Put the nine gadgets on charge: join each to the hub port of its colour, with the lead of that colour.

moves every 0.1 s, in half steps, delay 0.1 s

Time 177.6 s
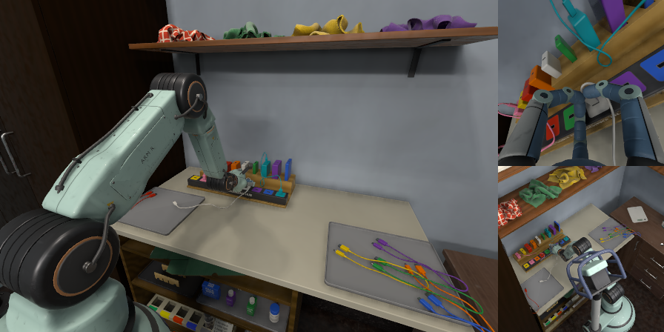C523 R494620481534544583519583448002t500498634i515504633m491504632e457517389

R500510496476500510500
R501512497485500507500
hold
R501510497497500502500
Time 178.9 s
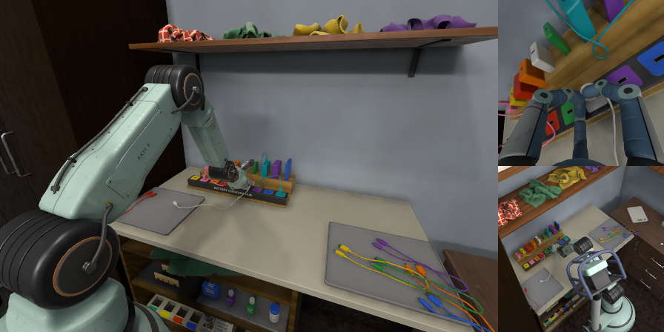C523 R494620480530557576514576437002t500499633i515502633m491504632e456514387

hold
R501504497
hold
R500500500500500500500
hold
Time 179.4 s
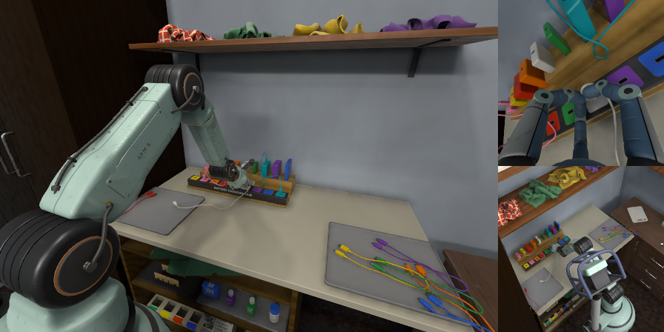C523 R494620481530558576514576436001t500499634i515503633m491504632e456513387

hold
hold
R500500500500500500500
hold
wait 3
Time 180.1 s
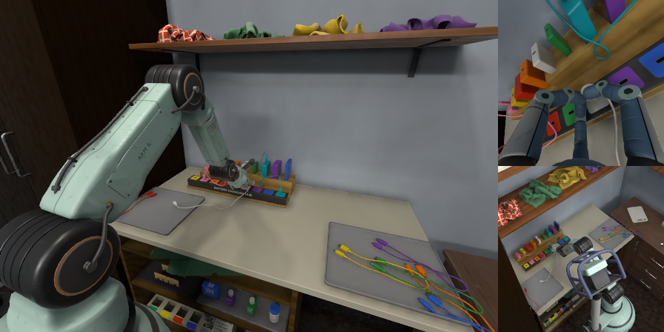C523 R494620481530558576514576437000t500500633i514503633m491505632e456513387

Rt500513487i478491483m517491484
Rt500501494i487496491m508496492
Rt500487500i498502498m498502499
Rt500484500i502504500m494505501
Rt500483500i502505500m494505502
Ri502506501m495505502
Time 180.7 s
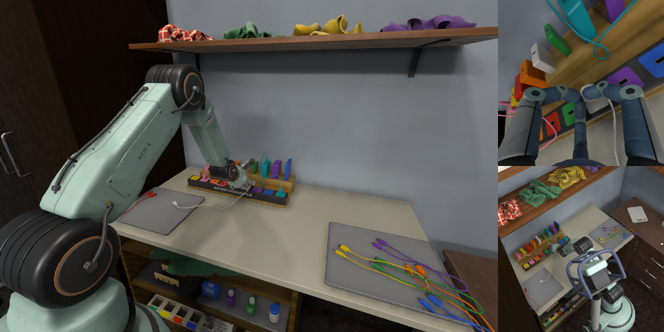C523 R494620481530558576514576437012t500487633i515505632m488506631e456513387

Rt500497500i501505501m497502501
Rt500501500m499500500
R500500496
R498500489497500499500
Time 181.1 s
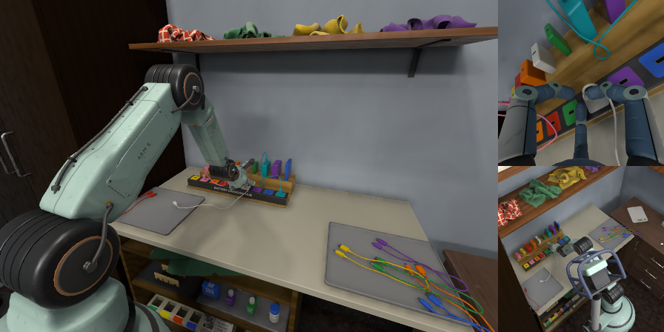C523 R494620481530558576514576437021t500481632i516509632m484509633e456513387

R496496486t500501500i499502500
R492488484498500501500
R492478479i500499500
R490472476
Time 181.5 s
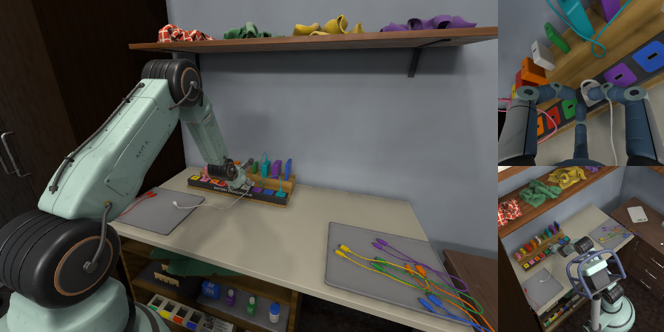C523 R492618477530559575514575435020t500482632i515511633m484509632e455511385

R490476476
R493482481
R495488489
hold
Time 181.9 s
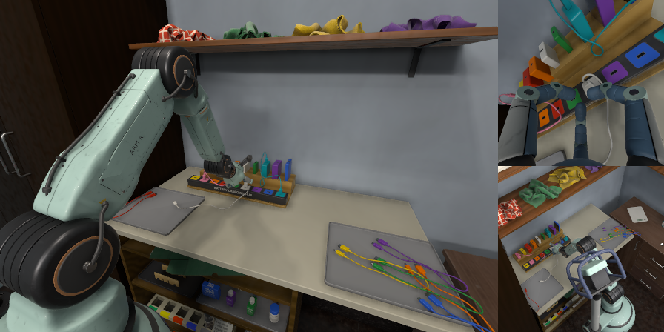C523 R491613472530559575514575435020t500482632i516509633m484509632e453505381

hold
hold
R499494494t500498500i501501500m498501500
R494488487
R490482480496498498500
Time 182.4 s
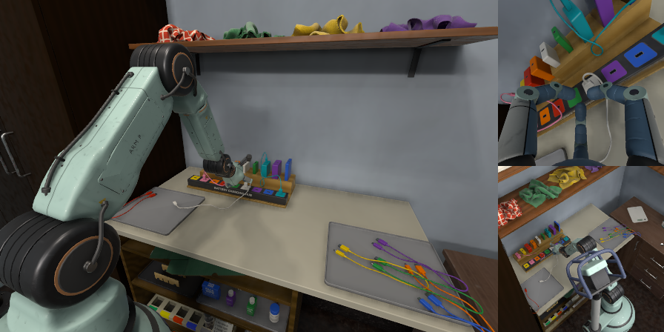C523 R490612471530559575514575435021t500482632i516510633m484509632e453504380

R487480478493492492500i501500500
R481478476490486487500
R477478477485480483500
R470482478481472476500
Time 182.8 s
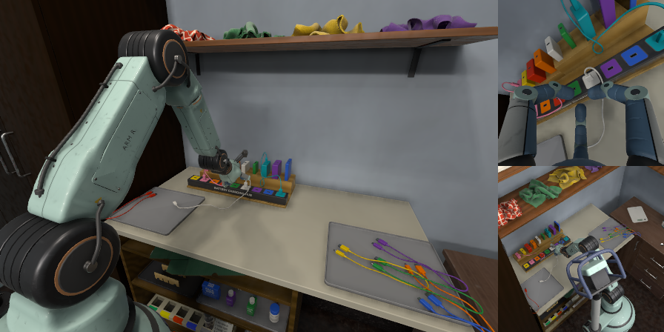C523 R487608466529561574524570432023t500481632i517510633m483510633e451499375

R468486482477466470500
R466492490474458464500
R465498496470450462500
R465502500470446462500
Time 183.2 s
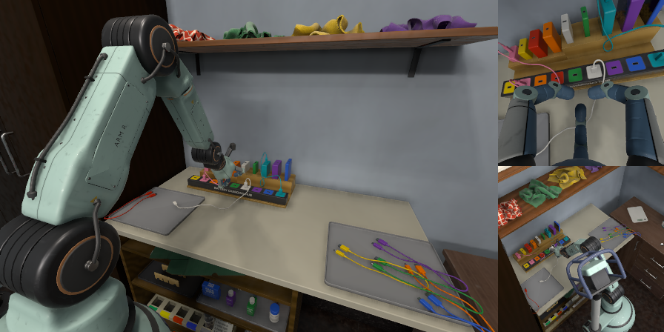C523 R479605463524568569558547433024t500481632i517510633m482510633e447494371

R466502502472444461500
R465504500472444461500
R465504500473444463500
R464504503474442464500
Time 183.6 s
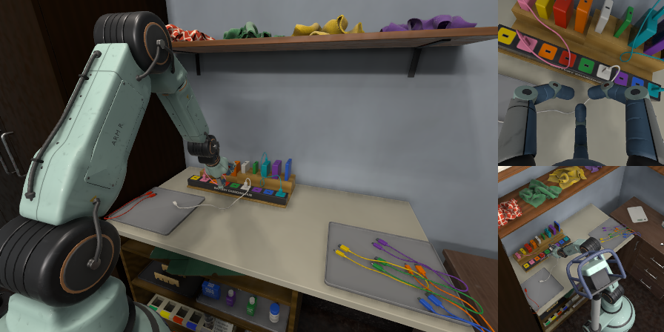C523 R472606463518576562590512458024t500481632i517510633m482510633e445492370

R464504503474440464500
R464504503476440468500
R463504501477438470500
R463504501478436471500
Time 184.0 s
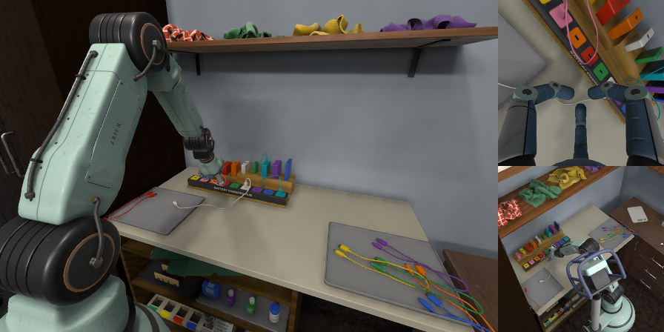C523 R464607463513583554598482503024t500481632i517510633m482510633e442492371

R463504501478434471500
R466502502479436473500
R466504502479434473500
R465504500480432475500
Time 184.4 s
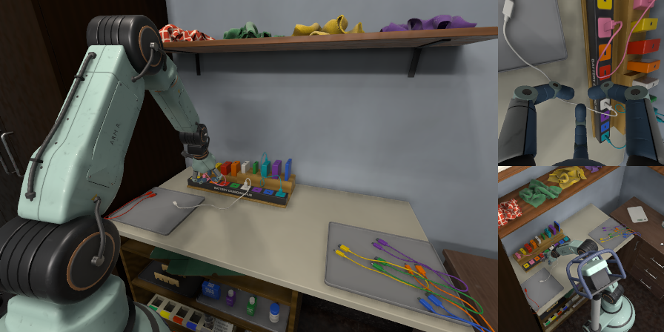C523 R456608463508589545579467552024t500481632i517510633m482510633e440493372

R466504502481432476500
R466504502482432478500
R466504502483432480500
R466504502482432483500
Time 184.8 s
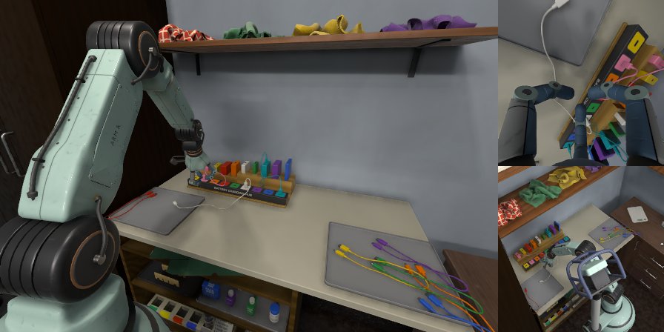C523 R449609463504594534535466587024t500481632i517510633m482510633e437495375

R466504502482430483500
R468504501483430484500
R466504502485430486500
R466504502486430488500
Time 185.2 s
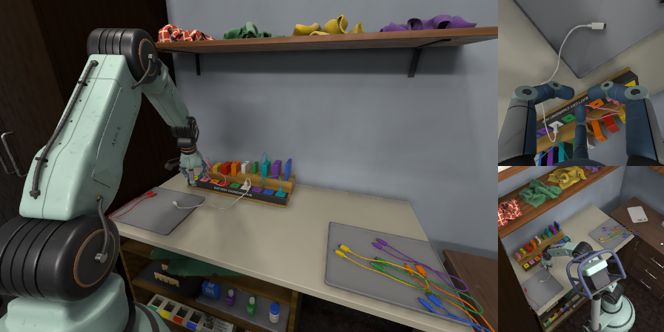C523 R441610463501597523481478596024t500481632i517510633m482510633e435497378

R466504502484430489500
R465508500485430490500
R463510501486436492500
R461516500485444495500
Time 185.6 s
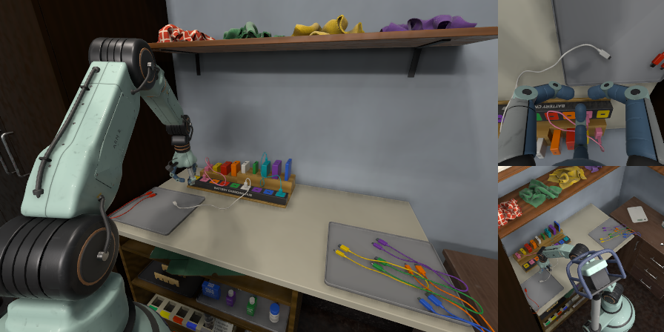C523 R433611463500599512434491575024t500481632i517510633m482510633e432501382

R459522502487450498500
R461526500490460499500
R463526501492470498500
R468526501493482500500
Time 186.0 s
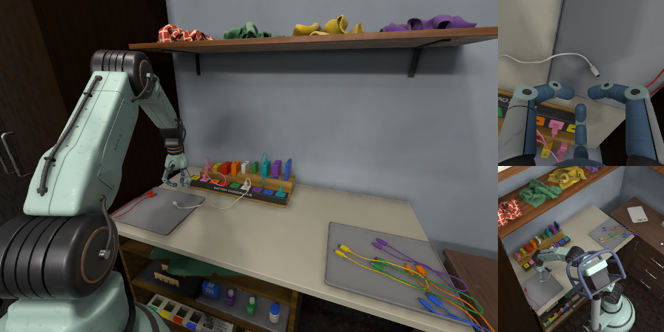C523 R425616463500600503412499548024t500481632i517510633m482510633e428506387

R474526499496490500500
R481520500498494501500
R487514501
R493506500
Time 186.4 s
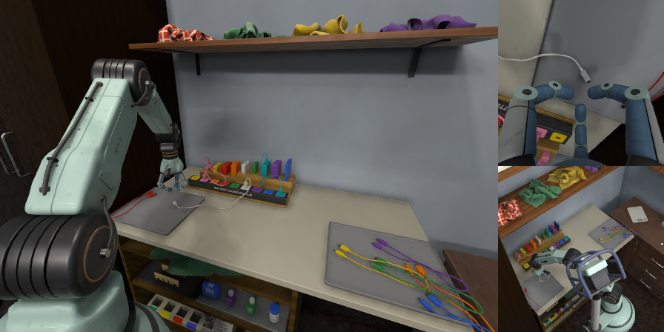C523 R419621463500600500409500541024t500481632i517510633m482510633e425510391

hold
hold
hold
R503510498
R504524495
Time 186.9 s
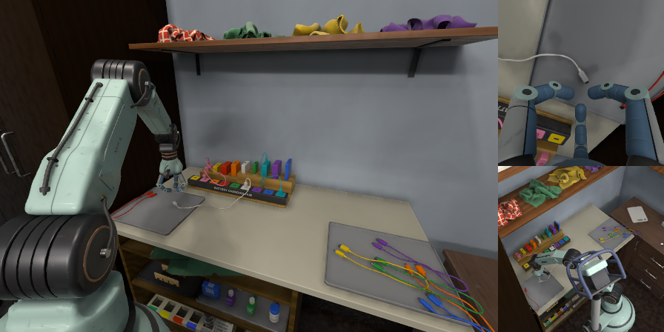C523 R419622463500600500409500541024t500481632i517510633m482510633e424511391

R505538490
R508550486497498499500
R509552488
R505544490
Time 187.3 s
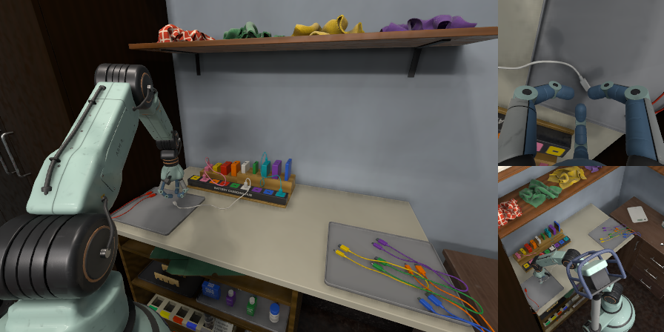C523 R420630461500600499409500541024t500481632i517510633m482510633e425514393

R503534493
R501522497
R500514500
R500510500
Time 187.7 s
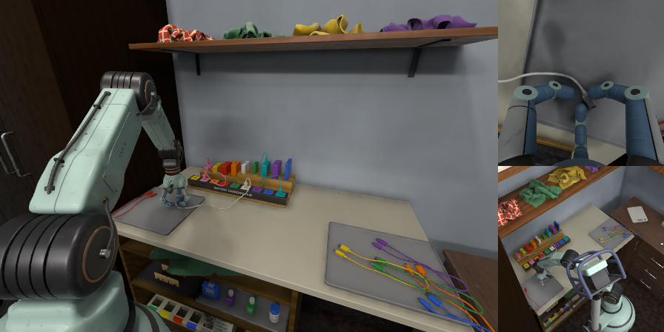C523 R421637459500600499409500540024t500481632i517510633m482510633e425517395

hold
hold
hold
hold
